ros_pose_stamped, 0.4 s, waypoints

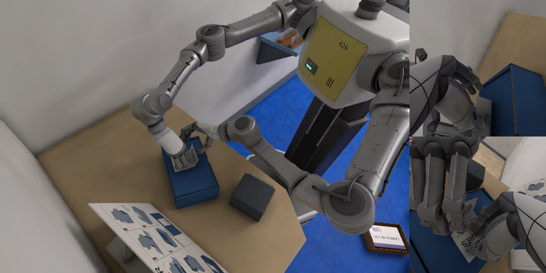R 687 41 96, -6 -3 -100, -42 91 0, 22, tips 15 31 134, 25 68 135, 6 71 135, -11 71 132. L 629 16 117, 58 0 -81, -38 89 -27, 45, tips 14 -20 134, 25 -80 135, 6 -81 135, -11 -81 131. Base. Camera 799 522 814, -26 -59 -77, -93 36 4
right_pose: {position: {x: 0.6867, y: 0.0415, z: 0.0958}, orientation: {x: 0.217, y: -0.976, z: 0.007, w: 0.034}}
right_gripper: {position: 0.0220}
right_thumb: {thumb_x: 0.0154, thumb_y: 0.0313, thumb_z: 0.1340}
right_index: {index_x: 0.0248, index_y: 0.0681, index_z: 0.1354}
right_middle: {middle_x: 0.0065, middle_y: 0.0708, middle_z: 0.1346}
right_ring: {ring_x: -0.0113, ring_y: 0.0708, ring_z: 0.1315}
left_pose: {position: {x: 0.6288, y: 0.0162, z: 0.1169}, orientation: {x: -0.228, y: 0.924, z: -0.071, w: 0.298}}
left_gripper: {position: 0.0446}
left_thumb: {thumb_x: 0.0135, thumb_y: -0.0195, thumb_z: 0.1337}
left_index: {index_x: 0.0251, index_y: -0.0798, index_z: 0.1352}
left_middle: {middle_x: 0.0061, middle_y: -0.0807, middle_z: 0.1350}
left_ring: {ring_x: -0.0114, ring_y: -0.0811, ring_z: 0.1312}
base: {forward: 0.0000, left: 0.0000, turn_left: 0.000}

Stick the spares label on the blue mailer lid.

right_pose: {position: {x: 0.6862, y: 0.0404, z: 0.0887}, orientation: {x: 0.217, y: -0.976, z: 0.007, w: 0.035}}
right_gripper: {position: 0.0246}
right_thumb: {thumb_x: 0.0150, thumb_y: 0.0308, thumb_z: 0.1342}
right_index: {index_x: 0.0244, index_y: 0.0719, index_z: 0.1358}
right_middle: {middle_x: 0.0064, middle_y: 0.0710, middle_z: 0.1352}
right_ring: {ring_x: -0.0113, ring_y: 0.0709, ring_z: 0.1316}
left_pose: {position: {x: 0.6301, y: 0.0155, z: 0.1079}, orientation: {x: -0.197, y: 0.966, z: -0.035, w: 0.161}}
left_gripper: {position: 0.0432}
left_thumb: {thumb_x: 0.0135, thumb_y: -0.0215, thumb_z: 0.1337}
left_ring: {ring_x: -0.0114, ring_y: -0.0812, ring_z: 0.1312}
base: {forward: -0.0001, left: 0.0000, turn_left: 0.000}
